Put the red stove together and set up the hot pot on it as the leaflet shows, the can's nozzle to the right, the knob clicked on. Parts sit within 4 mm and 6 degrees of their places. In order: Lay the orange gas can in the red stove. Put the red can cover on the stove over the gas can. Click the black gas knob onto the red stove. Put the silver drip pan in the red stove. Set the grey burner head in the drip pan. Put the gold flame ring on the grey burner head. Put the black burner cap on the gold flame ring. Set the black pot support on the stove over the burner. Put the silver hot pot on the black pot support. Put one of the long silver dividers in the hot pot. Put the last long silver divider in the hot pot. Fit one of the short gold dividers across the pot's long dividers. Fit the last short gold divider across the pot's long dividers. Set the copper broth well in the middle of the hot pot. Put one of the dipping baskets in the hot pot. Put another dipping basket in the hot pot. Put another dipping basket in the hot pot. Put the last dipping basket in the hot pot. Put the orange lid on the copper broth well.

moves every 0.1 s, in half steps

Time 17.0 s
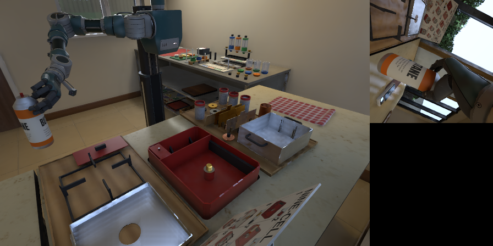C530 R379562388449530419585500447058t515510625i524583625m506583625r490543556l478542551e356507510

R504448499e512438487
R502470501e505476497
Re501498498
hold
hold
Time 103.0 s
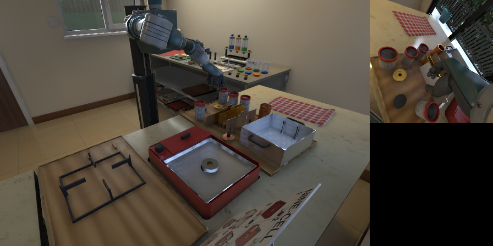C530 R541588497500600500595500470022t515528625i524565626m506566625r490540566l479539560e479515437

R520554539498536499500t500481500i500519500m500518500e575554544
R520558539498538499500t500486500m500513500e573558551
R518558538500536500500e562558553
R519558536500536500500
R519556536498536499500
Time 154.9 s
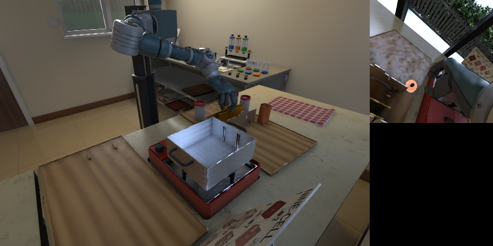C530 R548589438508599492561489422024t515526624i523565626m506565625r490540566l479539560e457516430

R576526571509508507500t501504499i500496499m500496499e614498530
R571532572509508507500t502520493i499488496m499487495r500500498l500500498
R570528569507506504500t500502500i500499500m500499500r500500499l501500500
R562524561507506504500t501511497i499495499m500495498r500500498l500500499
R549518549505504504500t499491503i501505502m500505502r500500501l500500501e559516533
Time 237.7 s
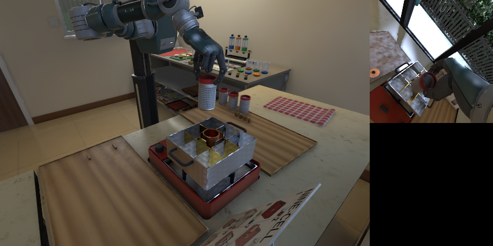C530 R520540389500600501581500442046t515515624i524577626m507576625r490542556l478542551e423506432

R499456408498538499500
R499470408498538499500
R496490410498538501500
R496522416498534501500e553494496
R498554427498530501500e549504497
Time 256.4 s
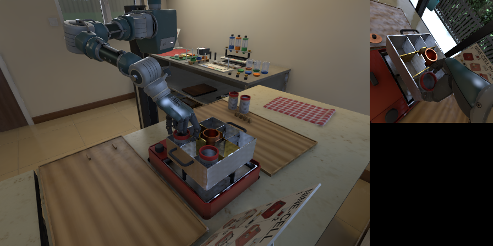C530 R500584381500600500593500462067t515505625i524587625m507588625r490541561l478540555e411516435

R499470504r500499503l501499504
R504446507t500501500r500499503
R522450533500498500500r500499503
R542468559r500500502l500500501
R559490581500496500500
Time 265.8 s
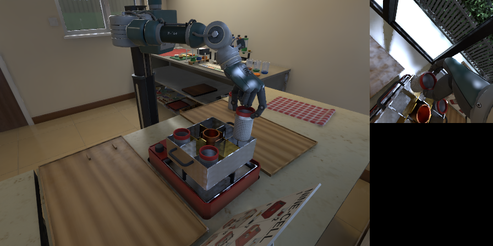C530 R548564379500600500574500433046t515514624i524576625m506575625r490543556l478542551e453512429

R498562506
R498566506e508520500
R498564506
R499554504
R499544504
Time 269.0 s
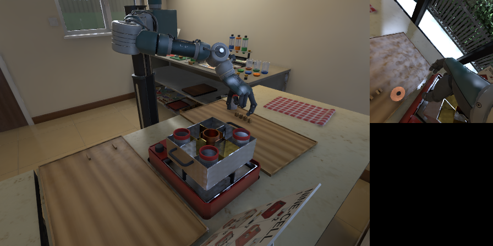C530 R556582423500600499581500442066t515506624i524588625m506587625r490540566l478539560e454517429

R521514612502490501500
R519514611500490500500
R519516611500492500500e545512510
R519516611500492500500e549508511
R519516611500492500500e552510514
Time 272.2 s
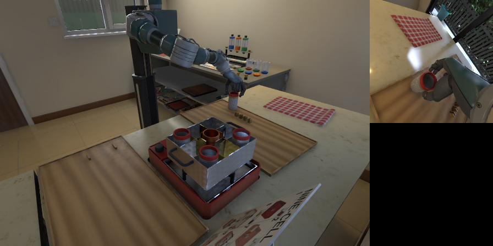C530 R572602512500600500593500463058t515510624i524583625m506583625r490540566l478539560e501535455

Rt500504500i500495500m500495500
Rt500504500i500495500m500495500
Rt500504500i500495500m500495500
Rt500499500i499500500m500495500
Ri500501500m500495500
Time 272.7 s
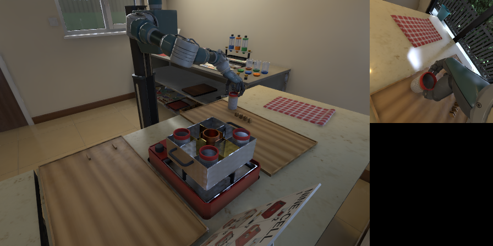C530 R572602512500600500593500463050t515512624i524578625m506576626r490540566l478539560e501535455

Rt501505500i500498500m500498499
Rt501517498i500492499m500495498r500500498l501500498
Rt502526495i499488498m500491497r500500497
Rt501526495i499488498m500489497l501500497
Rt502526495i498486498m500487497r500500497l501500497
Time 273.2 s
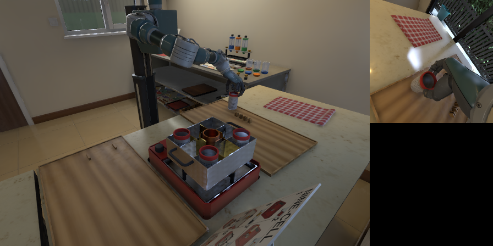C530 R572602512500600500593500463046t515515624i524577625m506576625r490540563l479539557e501535455

Rr500500497
Rt502525495l500500498
Rr500500497l500500498
R499498502
R499486502r500501497l500501498
R498474499
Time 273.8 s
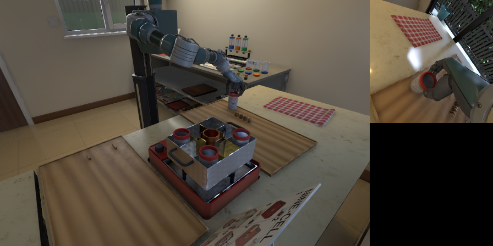C530 R572601512500600500593500463046t515515624i524577625m506575625r490540559l479539554e501535455

R492464483e490472483
R484458462r499501498l500501498
R474454437
R466452420
R462452413r500502499l500501499e425458442
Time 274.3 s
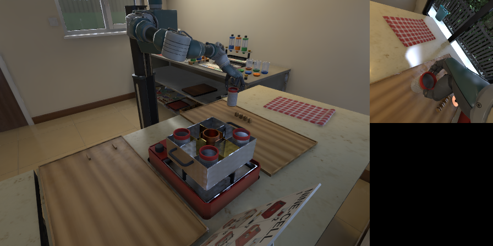C530 R567590499501600500593499463046t515515624i524577625m506575625r490541556l478541551e491527445

R463456411499500502500
R463456411
R463456411
R463456411e410466465
R463456411
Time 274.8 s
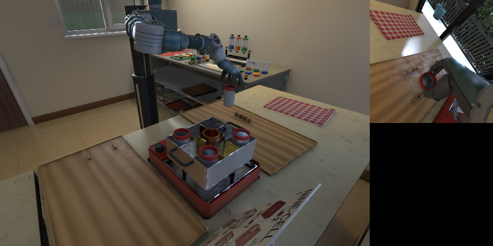C530 R556579474500600500593500463046t515515624i524577625m506575625r490543556l478542551e468517432

R463456411
R463456411
R461456410
R463454411
R463456411e430484499
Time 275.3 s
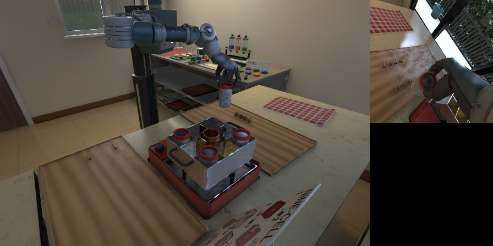C530 R546567450500600500593500463046t515515624i524577625m506575625r490543556l478542551e445512429

R463456411e433484502
R461458410e443490505
R461460410e446494506
R461460408
R462466406499500502500
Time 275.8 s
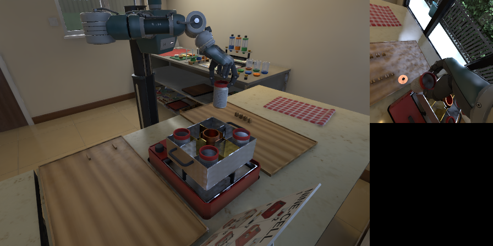C530 R536556425501600500593499463046t515515624i524577625m506575625r490543556l478542551e430509430

R460476406t501526495
R462488413
R472512438
R484528467
R493522488
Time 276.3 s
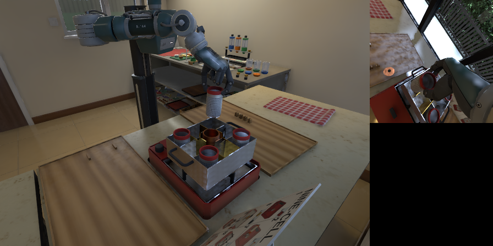C530 R528556405500600501593500463046t514515624i524577625m506575625r490543556l478542551e424511431

hold
hold
hold
hold
R499520504
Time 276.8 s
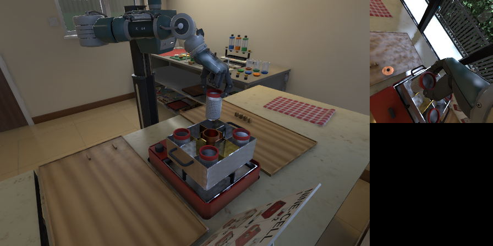C530 R528557404500600500593500463046t514515624i524577625m506575625r490543556l478542551e424511431

R499544504
R499560504
R499564504
R498566506e505512497
R499566504e507508498
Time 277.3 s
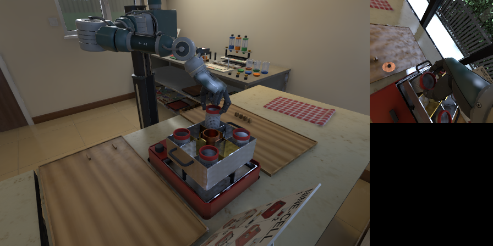C530 R528574404500600500593500463046t514515624i524577625m506575625r490543556l478542551e425515431

R499556504
R497546503
R497524503
hold
R499498504
hold
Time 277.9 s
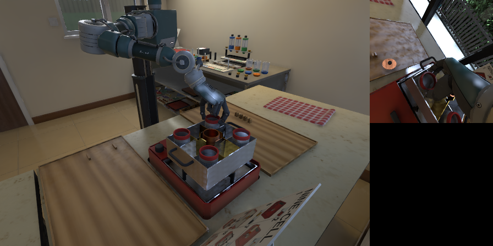C530 R528582404500600500593500463046t514515624i524577625m506575625r490543556l478542551e426516430

hold
R499502502
R499506502t501519497i499490499m500491498
R501504504t500507499i500497499m500497499
Rt500499500i500501500m500501500
Rt500499500i500502500
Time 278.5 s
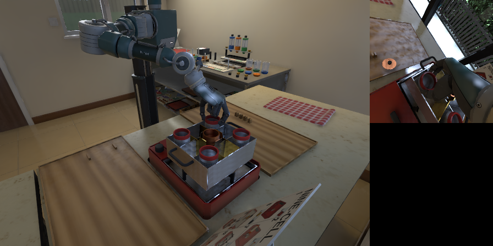C530 R528583404500600500593500463048t514514624i524577625m506576625r490543556l478542551e426517430

Rt500499500i500502500m500502500
Rt500499500i500503500m500503500
Rt501495500i500505500m500507500r500499501l500499501
Rt501492500i500508500m500510500r500499502
Rt501494500i500507500r500498506l501498505
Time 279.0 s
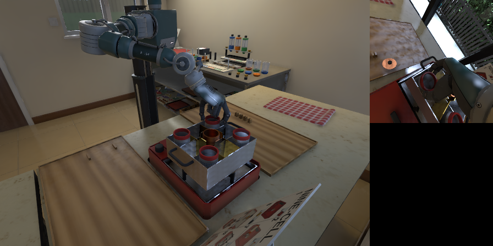C530 R528583405500600500593500463060t514509624i524583625m506583626r490542557l478541551e426517430

Rr500499504l501499504
Rr500497504l501499506
Rr500499505
R499494502l500499504
R499474502l500500502
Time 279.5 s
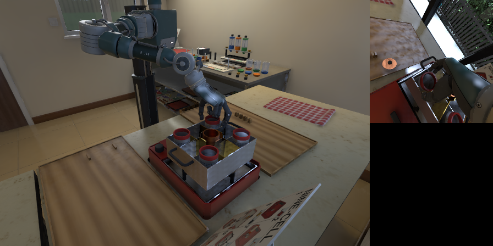C530 R528583404500600500593500463068t515505624i524588625m506588625r490540564l479539558e426517430

R502456507t500503500i500497500m501497500l500500501
R517472528t500509500i500492500m501492500r500500501
R536502551t500512500i500488500m500488500
R550528568t500512500i500488500m500488500
R555540571t500511500i500488500m500488500e550510493
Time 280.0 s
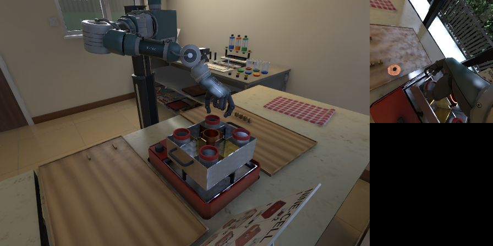C530 R534580413500600500593500463046t515516624i524577625m506577626r490540566l478539559e430516430

R552548573t500510500i500495500m500494500e555512495
R549552570i500495500m500494500e555514497
R544562564t500503500i500497500
R538570556i500498500
R529580543t501508498i499494499m500495498r500500498l501500499
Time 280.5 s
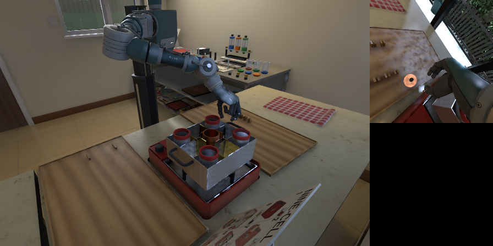C530 R546594429499600500593501463028t515525624i524569626m506568626r490540566l478539559e446522429

R519582530t500503499i500498499m500498499r500501500l501500500
R508570517t500501500i500499500m500501500
R502552509t499497501i500502501m500502501r500500501l500500501
R499526504
hold
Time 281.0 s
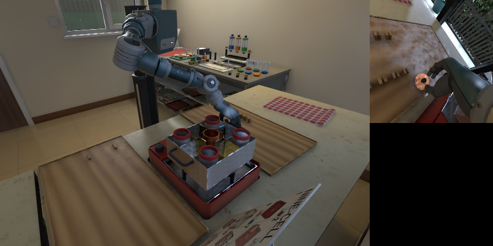C530 R550612434499600500593501463025t515527624i524567626m506567625r490540566l479539560e452531431

R499498502
hold
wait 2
R505514505
R509530507e519512505
R507538506e521514506
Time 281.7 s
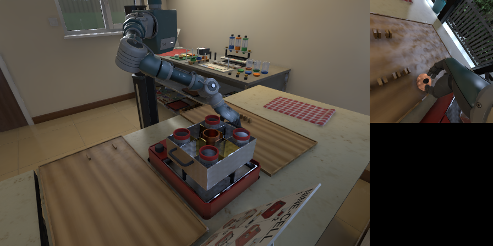C530 R551617434500600500593501462026t515527624i523567626m506567625r490540566l479539560e454532431

R503532503
R499520502
hold
hold
Rt500503500i500496500m500497500
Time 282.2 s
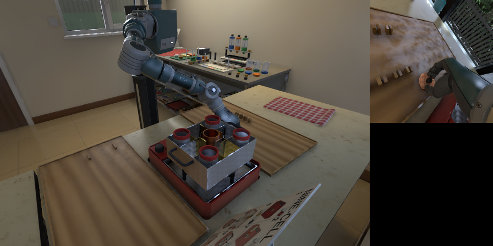C530 R552621434500600500593500462025t515527624i523567626m506567625r490540566l479539560e456534432

Rt500505500i500494500m500495500
Rt500505500i500493500m500495500
Rt500505500i500493500m500495500
Rt500504500i500493500m500495500
Rt500504500i500493499m500495500
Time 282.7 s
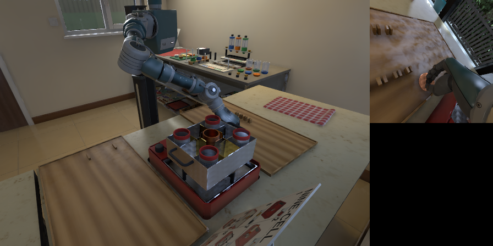C530 R552621434500600500593500462012t515532625i524558626m506559625r490540566l479539560e456534432

Rt500499500i500498499m500495500
Rm500495500
Rm500495500
Rt501503500i500499500m500499500
Rt501511497i499496499m500498498r500500499l500500499
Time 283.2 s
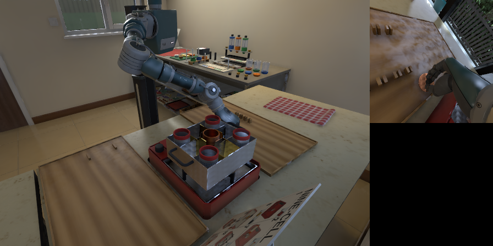C530 R552621434500600500593500462010t515531625i524557626m506555626r490540566l479539560e456534432

Rt502518495i499492498m499495497r500500497l500500497
Rt502521493i498490496m499492495l501500497
Rt501515495i498491497m499493497r500500497
Ri497490496r500500497l501501498
Rm500495498l500500498
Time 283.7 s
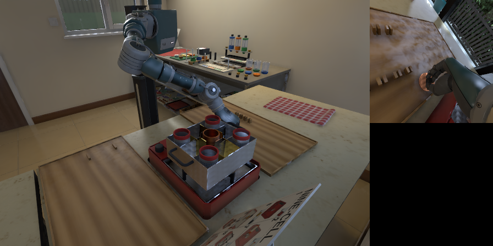C530 R552621434500600500593500462006t514534624i524557626m506553625r490540562l479540556e456534432

Rt502515495r500500497l500500498
R499496502r500500497l500500498
R499484502
R499468502r500501497l500501498
R499446504
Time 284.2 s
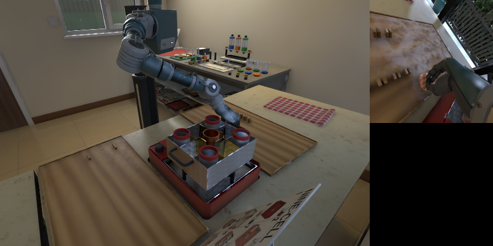C530 R552616434500600500593500463006t515534624i523557626m506553624r491540558l479540553e455532431

R499428502
R499406502t501515495m500496498r499501499l500501498
R499392502e482448491
R498384499
R496386493t501517495i498488496m500495498r500502499
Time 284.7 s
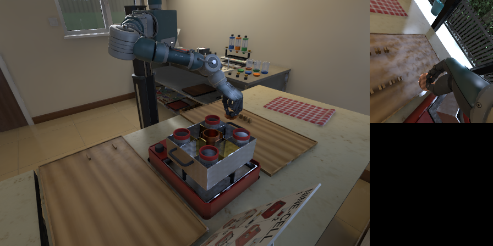C530 R551589434500600500593500463006t514534624i523557626m506553625r490541557l478542551e449521429

R486394475500500500500t502519493i498487495m500494497
R475404454t502521493i498486495m500493497
R463426432t502521492
R455450417
R449472407t502517494i496489495m499494497
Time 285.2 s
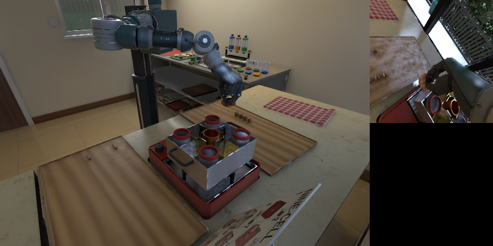C530 R544570419500600500593500463005t514535624i526556626m507554625r490543556l478542551e438514429

R448488403t502514496i496490496m499495498
R446500402
R446504402t503515495m499495497
R448506404t503518494i497488495m500494497e485498500
R449508409t503520492i497486494m500493496e494496498
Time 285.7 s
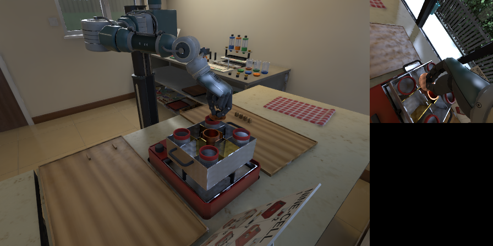C530 R530570392500600501593500463006t514534624i524557626m506553625r490543556l478542551e430515430

R458510426t503521492
R471514448499502502500
R486506475
R495500496t502514496i497489496m499496499
R498498506498500499500
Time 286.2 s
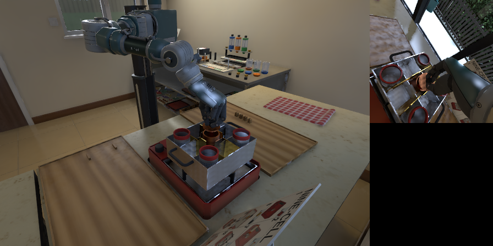C530 R523573380500600500592500462006t514534624i525557626m506553625r490543556l478542551e430515430

R499498504
R499500504t503514495
R501510504
R501520504
R501524504
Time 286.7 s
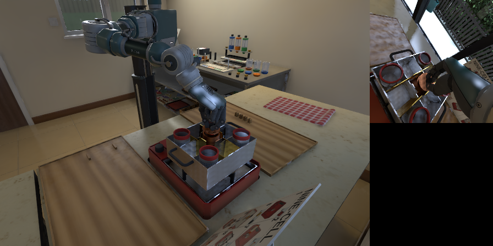C530 R523576380500600500592500462006t514534624i524557626m506553625r490543556l478542551e430516430

R499522504
R499512504
hold
hold
Rt502511497i498491497m500497499
Rt501504499i499497499m500499499
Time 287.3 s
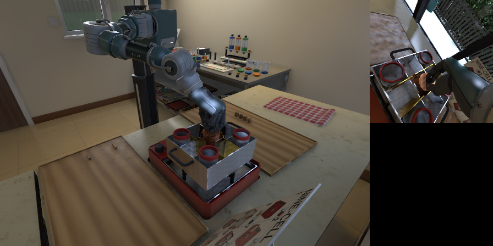C530 R523578380500600500592500462006t514534624i524557626m506553625r490543556l478542551e430517430

Rt500499500i500501500m500501500
Rt500499500m500502500
Rt500498500i500502500m500502500
Rt500498500i500502500m500503500
Rt500495500i500507500m500508500r500499501l500499501
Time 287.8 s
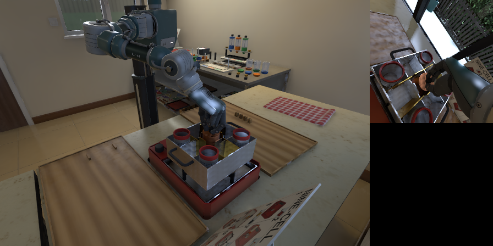C530 R523578380500600500592500462011t514531624i525560626m506555625r490543556l478542551e430517430

Rt500494500i499508499m500511500r500500503
Rt501496500i499506499r500499504l501498505
Rt501499500m501505500r500497504l501499504
R499494502r500498506
R495478503l500501503
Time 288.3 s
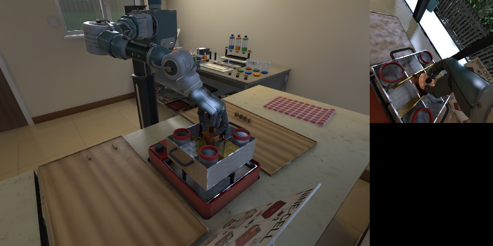C530 R523578380500600500592500462025t515527624i524567625m506566625r490540561l479540555e430517430

R489456503i500499500r500500504l500500503
R475436501
R462422502r500500502
R456420500l500500501
R458424501
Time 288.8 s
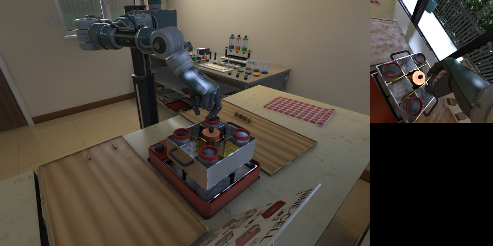C530 R516562379500600500592499462024t515527624i524566625m507566625r490540566l478540558e423514431

R466438501
R477454502l501499501
R487476503
hold
hold
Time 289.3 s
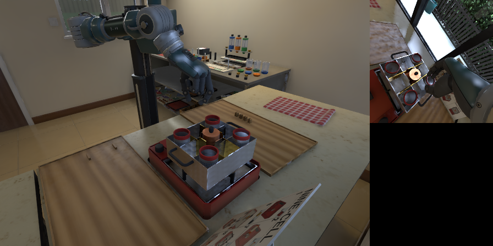C530 R510552379500600500593500462024t515527624i524566625m507566625r490540566l479539560e419512432

hold
R499520518
R497542534
R493562546
R492570550
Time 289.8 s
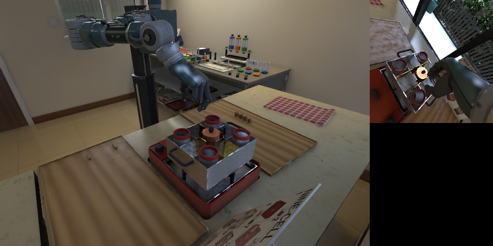C530 R510562386500600500593500462024t515527624i524566625m507566625r490540566l479539560e415514433

R493576554
R493576554
R495568548
R495560540
R497550526
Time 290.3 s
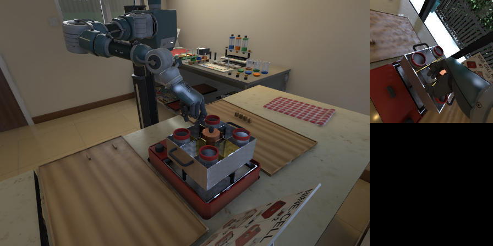C530 R509581397500600500592500462024t515527624i524566625m507566625r490540566l479539560e410516435

R498542514
R498536506500498500500
R499530504e508500494
R499518502e505496497
hold
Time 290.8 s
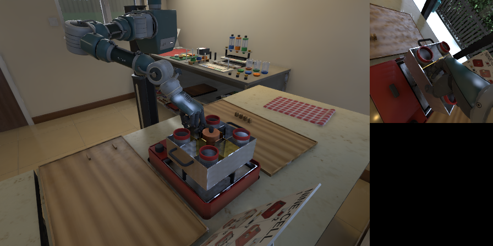C530 R508589398500600500593500462024t515527624i524566625m507566625r490540566l479539560e412517435

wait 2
R503498505
R507498504
R508498502
R506498502
R503498503
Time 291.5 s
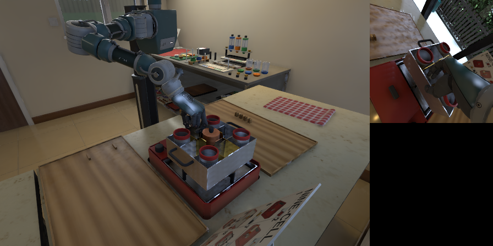C530 R510589398500600500593500463024t515527625i524566625m507566625r490540566l479539560e413517434

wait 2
R503498503t500502499
R506498502
hold
Rt500504500
hold
Rt500505500
